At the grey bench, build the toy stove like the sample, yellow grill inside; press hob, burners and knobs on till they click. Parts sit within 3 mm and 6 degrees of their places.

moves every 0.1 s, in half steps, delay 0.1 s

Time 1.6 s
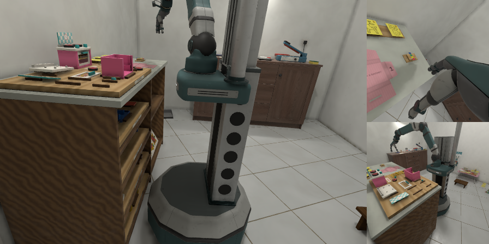C523 R463500627500600500465500594096t515488623i521606624m504606625e507436519

hold
Rm500498500
Ri498500500m500481499
Ri496500500m500456485
Ri495500500m501446462
Rm502461457
Ri498500500m502484470
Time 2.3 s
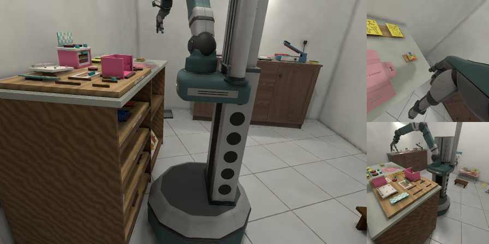C523 R464500627500600500465500594076t515488623i517605624m505552598e507436519

Rm501496488
Rm500499493
Rt500501500i500499500
R499502490496504501500t500512501i500489501m500500497
R498504471489508504500t500513501i500487501
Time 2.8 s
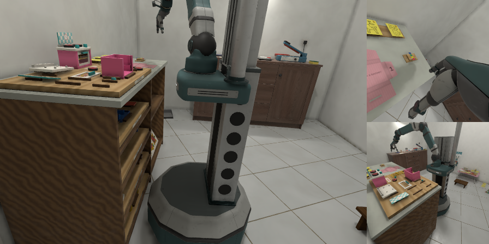C523 R463500627500600500465500594070t515489623i516604624m506544575e507436519

R495504449481514507500t500514501i500486501
R490504429474522509500t500513500i500486500
R485504408467528509500t500513500i500487500
R478500387461534509500t500513500i500488500
R472496376460538507500t500511500i500488500
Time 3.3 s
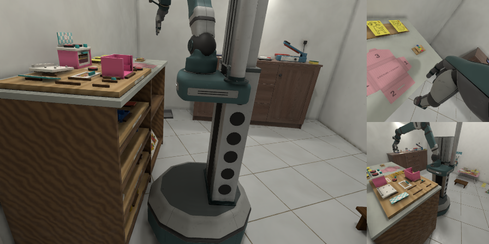C523 R461501608491597478483520597036t515511624i516580625m506544574e508433512

R465490373461540505500t500509500i500489500
R461486374465538502500t500509500i500495500
R456482373468538498500t500501500i500499500
R453476375472536497500t501509498i501488497m500500498
R449474376475534494500t500503500i499498500m500499500
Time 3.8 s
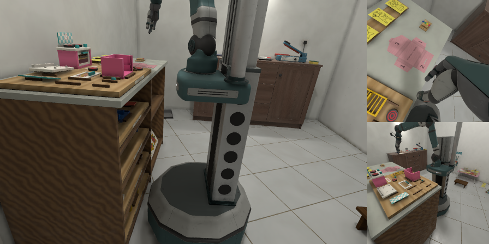C523 R451497573476586455515549586019t515523624i516569625m506544574e511429498

R449470376479532495500t501511498i501491498m500500499
R447468377483530493500t499498501i499504501m500500501
R449464376487528494500t499498501
R449464376492524494500
R451460377494522496500
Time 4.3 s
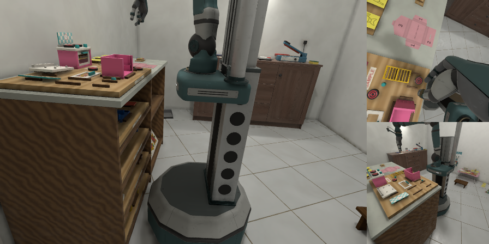C523 R438489540466580451540560569013t515527625i515566625m506543574e515427488

R455458376497520497500
R461460387498514501500
R469464403501510502500
R476472426501508502500
R482478443501506502500
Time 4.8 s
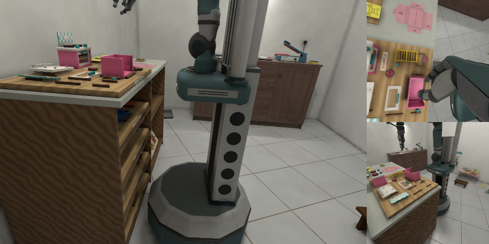C523 R428479511460579455551561561014t515527625i515567625m506543574e520426483

R490486465
R497494484
hold
hold
R499498503500498500500
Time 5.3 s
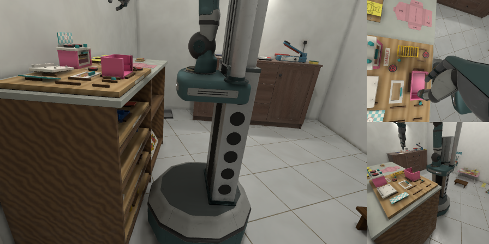C523 R426476505458579456551561560014t515527625i515567625m506543574e521426482

R495488510501486504500
R493484522504470507500
R488504532508452512500
R484534539513440514500
R483558544516436516500
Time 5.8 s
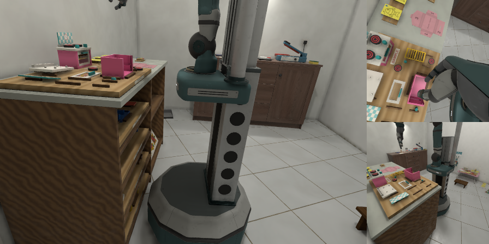C523 R424476510466579449529561574014t515527625i515567625m506543574e520426482

R485568543520434514500
R485572541523434511500
R485574541525434511500
R484576539526434508500
R485574537528434507500
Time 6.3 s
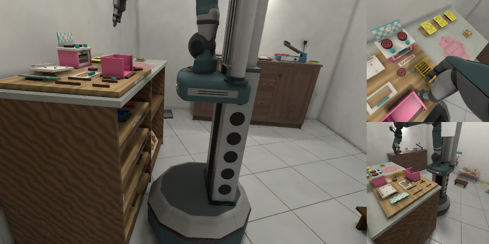C523 R420495521490587451473545585014t515527625i515567625m506543574e517426484

R487572536530436507500
R487572536532438506500
R486572534533438503500
R488572532537438502500
R490572531537438502500
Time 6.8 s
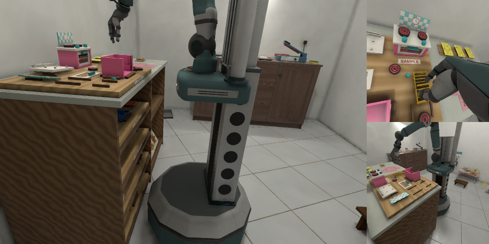C523 R417515531509597478426521563014t515527625i515567625m506544574e511427487

R489572529538440500500
R489570529537444498500
R490566527537448498500
R495558521531458498500
R496546514523470499500
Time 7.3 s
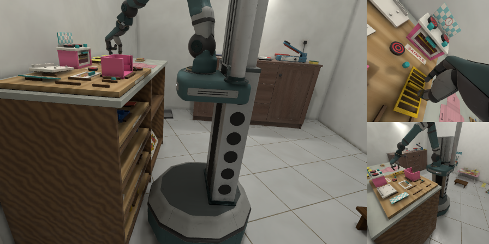C523 R414533540512598517403508522014t515527625i515567625m506544574e502429492

R496524508513484500500
hold
hold
R502512499499500498500
R501524497
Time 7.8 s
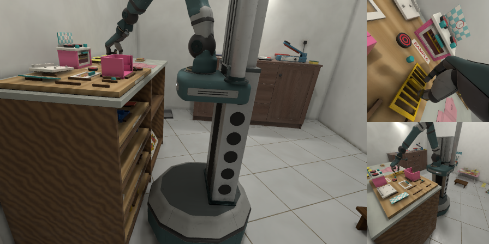C523 R414538541510596526401507513014t515527625i515567625m506543574e499430494

R499526498
R500522500
R500512500
hold
hold
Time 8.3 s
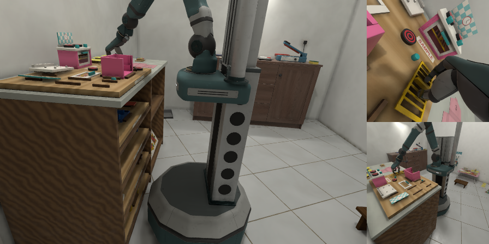C523 R414543541510596526401507512014t515527625i515567625m506544574e495431496

hold
Rt500507499i500496500
hold
Rt500506500i500496500
Rt500503500i500496500
Rt500503500i500496500
Rt500502499i500498499
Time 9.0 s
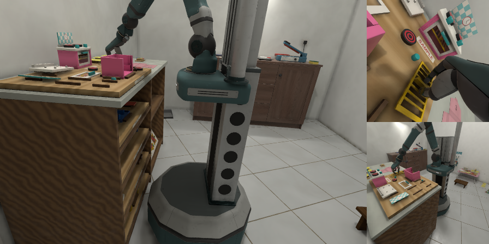C523 R414543541510596526401507512005t515533625i515563626m506543574e495431496

Rt501507498i501493498m500500498
Rt501512496i502489496m500500497
R501490504i502490497m500500497
R503472509503498501500t501508498i501493498m500500497
R507452521508498504500i501493498m500500497
R511436538515496506500t501507498m500500497
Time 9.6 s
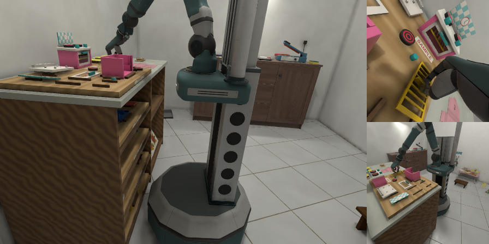C523 R414541542510596527401507512000t516539623i517556624m506544571e497431495

R514428554519494506500t500508497i501491497m500500497
R516426564523494507500m500500497
R516428566525494506500m500500497
R518434564525496504500t501509497m500500497
R516446554520496504500
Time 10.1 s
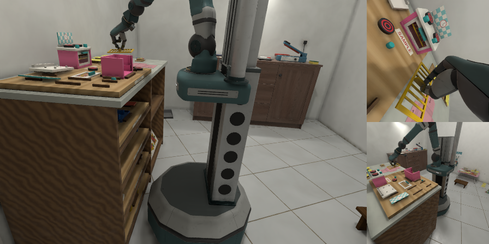C523 R417522556503590544400499508000t515540623i516556624m506544566e507428492

R512460542516498503500m500501498
R507476527511498502500
R505490513
hold
hold
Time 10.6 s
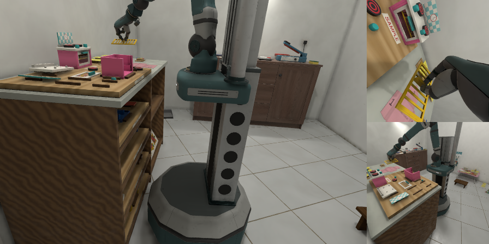C523 R419512566500584555400496506000t515540623i516556624m507545563e510427490

hold
B500500502
B500500507
B500500514
R500500500500500500500 B500500522
R499500498 B500500530
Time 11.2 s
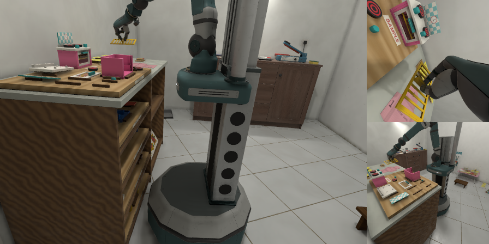C523 R418512564499584555400496504000t515540623i516556624m507545563e510427490

B500500537
B500500543
B500500549
R500500498 B500500556
B500500561
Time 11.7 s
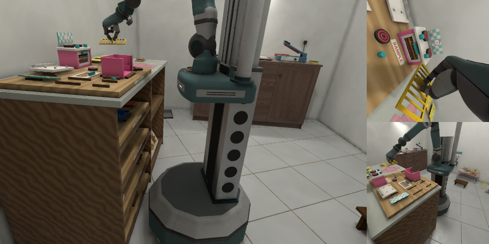C523 R407513546491584554401496489000t515540623i516556624m507545563e509427486

B500500566
B500500571
B500500575
B500500578
B500500580
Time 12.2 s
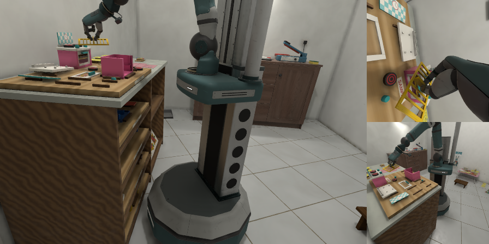C523 R395513511478584550407496465000t515540623i516556624m507545563e509427479

B500500583
R498500498 B500500585
B500500585
B500500585
R500500500500500500500 B500500584
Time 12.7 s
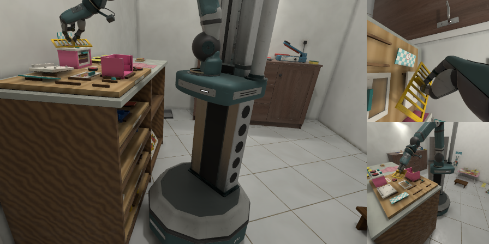C523 R393513467463584541422496438000t515540623i516556624m507545563e511427471

B500500583
B500500581
B500500577
B500500574
B500500571
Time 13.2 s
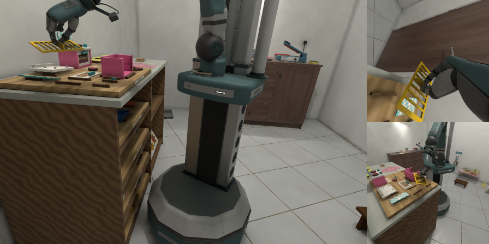C523 R404513424453584528444496417000t515540623i516556624m507545563e516427464

B500500566
B500500561
R501500502 B500500555
B500500549
B500500543
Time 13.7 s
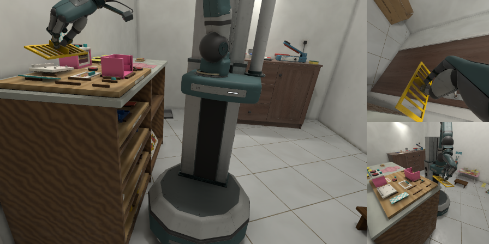C523 R422513395448584516466496406000t515540623i516556624m507545563e520427460

B500500536
B500500529
R498500501 B500500521
B500500514
R498500501
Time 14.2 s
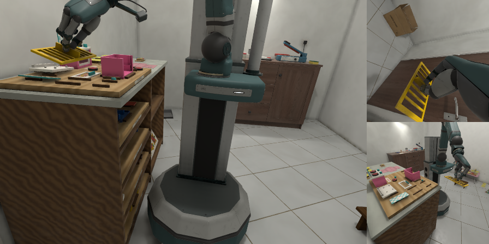C523 R434513381446584509478496403000t515540623i516556624m507545563e523427458

B497500501
B491500499
B484500500
B477500500
B470500500
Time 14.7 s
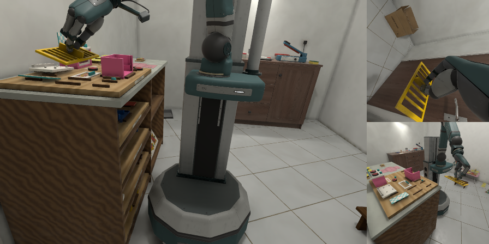C523 R435513383446584509479496402000t515540623i516556624m507545563e524427462

B462500499
R501498502 B456500500
Rt502508498m500500499 B451500500
B446500500
B441500499
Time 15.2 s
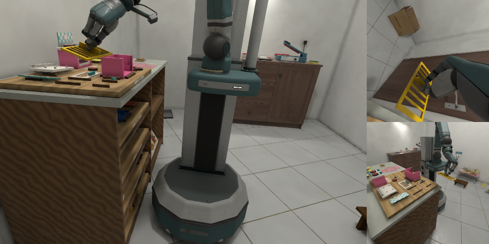C523 R439513404446584509479496402000t516540623i516556624m507545563e528427482

B436500500
B433500500
Rt501509497i502490497 B431500500
B429500500
B427500500
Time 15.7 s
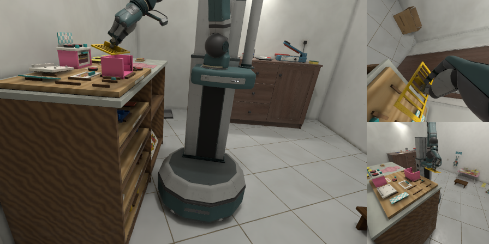C523 R444513438446584509479496402000t516540623i516556624m507545562e533427516

B427500500
Rt501510497i501489496 B428500499
B429500499
B430500500
B433500500
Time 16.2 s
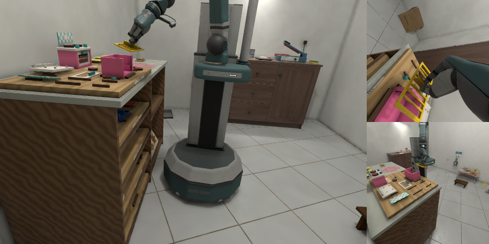C523 R451513477446584509479496402000t516539624i516555625m507545562e540427555

B436500500
B440500500
B445500500
B451500500
B456500500
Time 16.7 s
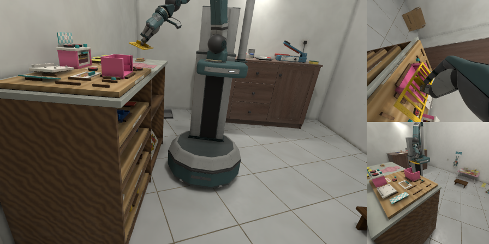C523 R456512510446584508479496402000t516539624i516555625m507545562e545427588

B462500500
B469500500
B476500500
B483500500
B490500500
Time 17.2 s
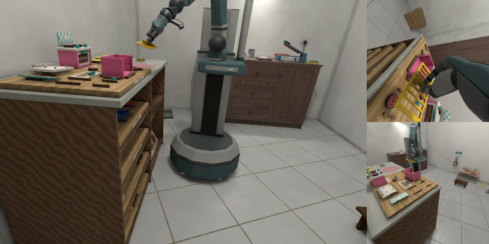C523 R460512529446584509479496402000t516539624i516555625m507545562e549427607

hold
hold
hold
hold
R487496484501498502500
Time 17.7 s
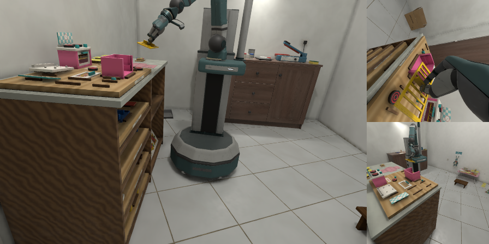C523 R460513531446584509479496402000t516539624i516555625m507545562e549427609

R472496460499496503500
R455498438498494505500
R443502424498494508500
R436504414498494508500
R437506411498492508500
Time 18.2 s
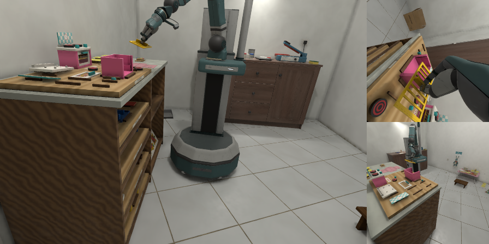C523 R451512520443582506482495402000t516539624i516555625m507545562e540430601

R441508416498492508500
R445508423498494508500
R452512431498494508500
R459516440
R470520457498496505500
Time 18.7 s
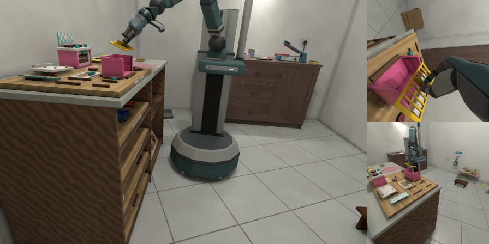C523 R435514498438578502488493401000t516539624i516555625m507545562e526440585

R482524471
R492516486
hold
hold
hold
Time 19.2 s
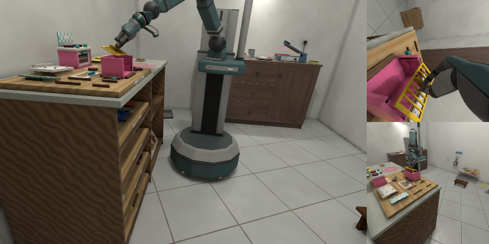C523 R430519491436577501490492401000t516539624i516555625m507545562e521446579

hold
R502502499504498500500
R502502499509496500500
hold
hold
R500500500
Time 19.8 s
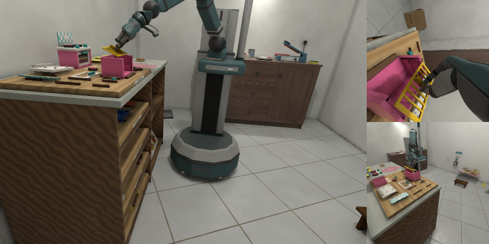C523 R431519491436577502492496400000t516539624i516555625m507545562e521446579

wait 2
R500504500t500509497i502491497
R500510500t500508497i501492497
R500512500502500499500t500507497i501493497
R500510500t500506498
R500510500i501493498
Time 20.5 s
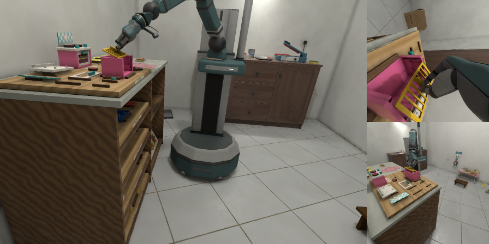C523 R431521491436577502492497400000t516539624i516556625m507545562e520447578

R502512499i501494498
R503512501
R504510500
R504510500
R504512498t500506498
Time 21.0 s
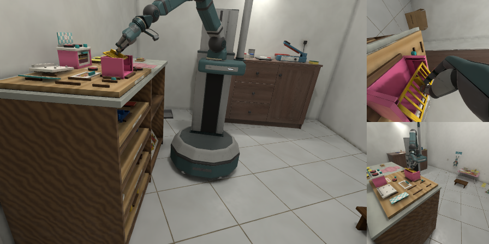C523 R431524491436577502492497400000t515539624i516556625m507545562e520447578

R502512499500500500500
R503512501
R503512501
R502510499
R500510500
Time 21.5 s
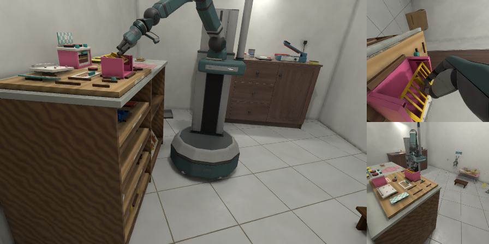C523 R432527491436577502493497400000t515539624i516556625m507545562e520448577

R500512500
R500512500
R500510500
R500510500
R498512501
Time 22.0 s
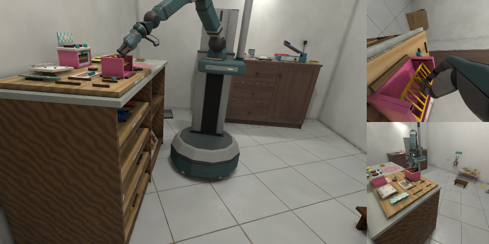C523 R432530491436577502493497400000t515539624i516556625m507545562e519449576

R496512500
R496510500
R496510500
R497512499
R498512501
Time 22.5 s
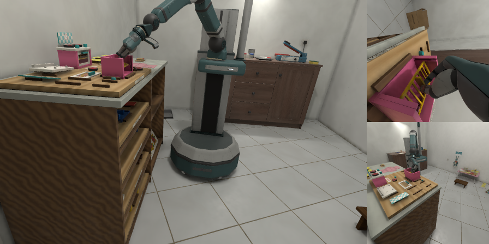C523 R431533491436577502492497400000t515539624i516556625m507545562e518450576

R498508501
R498504501
hold
R500502500
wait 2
Rt502505499i501495499
Rt500502499i500498499
Rt500499500i500501500
Rt500497500i500503500
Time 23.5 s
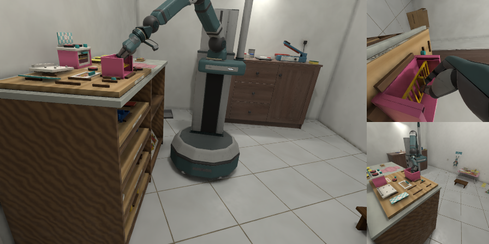C523 R431535491436577502492497400000t515538624i516556625m507545562e517451575

Rt500496500i500504500
hold
Ri499501500
hold
R500498500i500499500
R500486500
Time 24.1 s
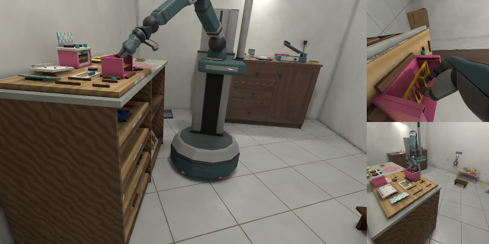C523 R431535491436577503492497400003t515535624i516560625m507545562e517451575

R500472500t500498500i500501500m500500502
R500456500m500499505
R500446500t500498500i499502500m500499508
R500450500t501498501m500500505
R500460500m500500502
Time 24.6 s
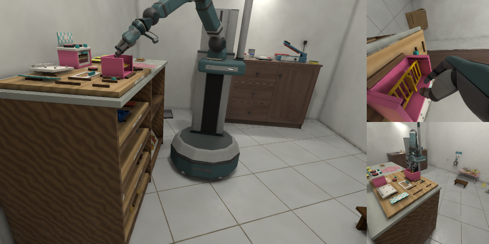C523 R431525491436577502492497400005t514532624i515562625m507544569e519448577

R500478500m500500502
hold
Rm500500502
Rm500500502
R498498501t500498500i500503501m499500502
R497486506498502501500m499500502
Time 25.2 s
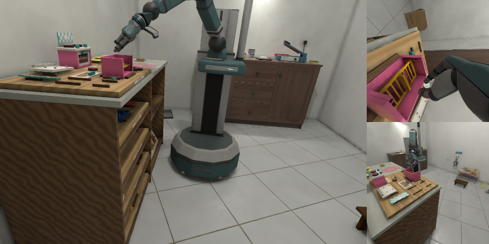C523 R431521491436577502492497400007t515531625i515562625m507544572e520447578

R493470513496506497500i500502500m500500502
R485464535492516489500
R472468558488528482500
R464478573486534478500
R465490575485534476500
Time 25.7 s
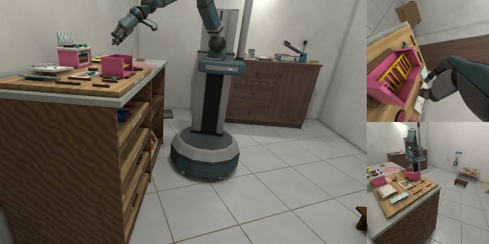C523 R426514500444583506477491403010t515529625i515565625m507544574e521444583

R469496562486530482500
R477498546489522488500
R487500527494512494500
R495500512
hold
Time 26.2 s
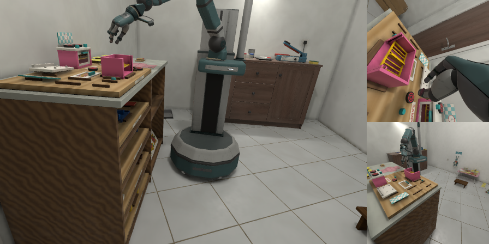C523 R421514513457590507457486411010t515529625i515565625m507544574e520442588

hold
hold
B504500500
B513500501
B524500503
B534500504
